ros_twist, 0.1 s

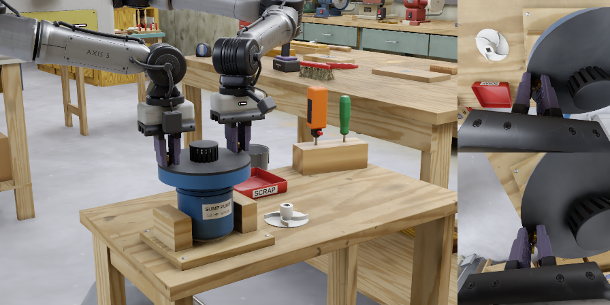R 530 58 190, 0 0 -100, 16 99 0, 13. L 529 214 191, 1 0 -100, -17 -99 0, 13. Base. Camera 1582 -454 526, -82 50 -27, 53 85 -2

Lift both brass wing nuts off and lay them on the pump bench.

right_twist: {linear: {x: 0.001, y: 0.009, z: 0.001}, angular: {x: 0.00, y: 0.00, z: 2.01}}
right_gripper: {position: 0.000}
left_twist: {linear: {x: 0.000, y: 0.000, z: 0.000}, angular: {x: -0.01, y: -0.01, z: 2.03}}
left_gripper: {position: 0.000}
cmd_vel: {linear: {x: 0.000, y: 0.000}, angular: {z: 0.00}}
